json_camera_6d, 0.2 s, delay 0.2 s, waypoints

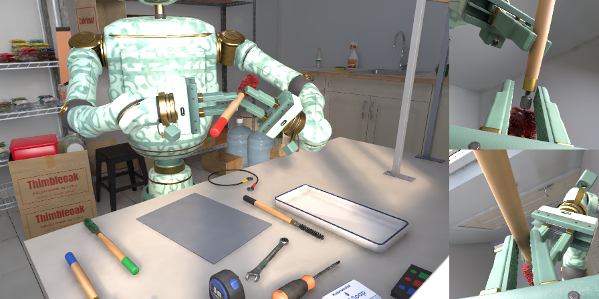R 15 -102 715, 99 -12 12, 4 86 50, 15. L 50 -121 766, -84 -39 -38, 54 -62 -56, 24. Base. Camera 462, -2 -95 -31
{"right": {"position": [0.015, -0.102, 0.715], "rotation": [0.165, 0.492, -0.855, 0.040, 0.862, 0.505], "gripper": 0.015}, "left": {"position": [0.050, -0.121, 0.766], "rotation": [0.014, 0.680, -0.733, 0.544, -0.620, -0.565], "gripper": 0.024}, "base": [0.000, 0.000, 0.000]}

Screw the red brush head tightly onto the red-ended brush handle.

{"right": {"position": [0.015, -0.102, 0.715], "rotation": [0.163, 0.496, -0.853, 0.036, 0.861, 0.507], "gripper": 0.000}, "left": {"position": [0.040, -0.118, 0.771], "rotation": [-0.236, 0.775, -0.586, 0.948, 0.052, -0.313], "gripper": 0.024}, "base": [0.000, 0.000, 0.000]}
